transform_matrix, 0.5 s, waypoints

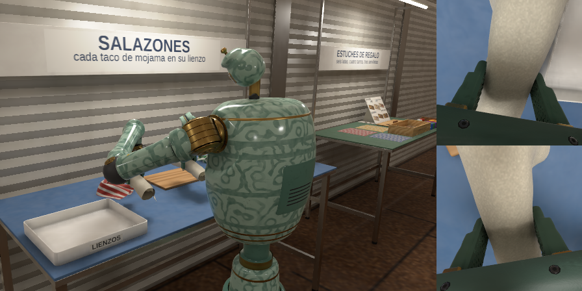R 513 -93 138, 0 0 -100, -11 -99 0, 50. L 488 214 139, 1 0 -100, 10 100 0, 50. Base. Camera -773 963 643, 70 -68 -24, -69 -72 2
right matrix: 0.994 -0.107 -0.005 0.513 -0.107 -0.994 0.002 -0.093 -0.005 -0.002 -1.000 0.138; gripper: 0.050
left matrix: -0.995 0.100 0.006 0.488 0.100 0.995 0.003 0.214 -0.006 0.004 -1.000 0.139; gripper: 0.050
base: 0.000 0.000 0.000

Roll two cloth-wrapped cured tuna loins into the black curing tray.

right matrix: 0.994 -0.107 -0.004 0.512 -0.107 -0.994 0.002 -0.092 -0.005 -0.001 -1.000 0.139; gripper: 0.046
left matrix: -0.995 0.101 0.006 0.487 0.101 0.995 0.001 0.214 -0.006 0.002 -1.000 0.140; gripper: 0.046
base: 0.000 -0.010 0.000
